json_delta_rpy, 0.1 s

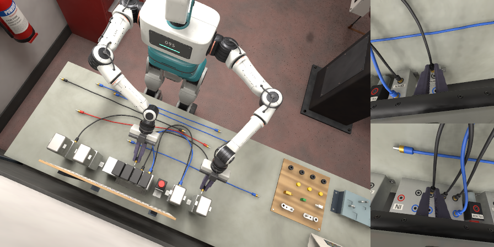R 631 50 63, 70 2 -72, -3 100 0, 12. L 630 402 62, 48 -1 -88, 2 100 0, 12. Base. Camera 780 214 1241, -33 -1 -94, -37 92 12

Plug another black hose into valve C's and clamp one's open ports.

{"right": {"position": {"x": 4.9, "y": 0.7, "z": -0.6}, "rotation": {"roll": 0.1, "pitch": -0.2, "yaw": -0.5}, "grip": 0.00}, "left": {"position": {"x": 5.2, "y": 0.3, "z": 0.0}, "rotation": {"roll": -0.1, "pitch": 0.2, "yaw": 0.0}, "grip": 0.00}}
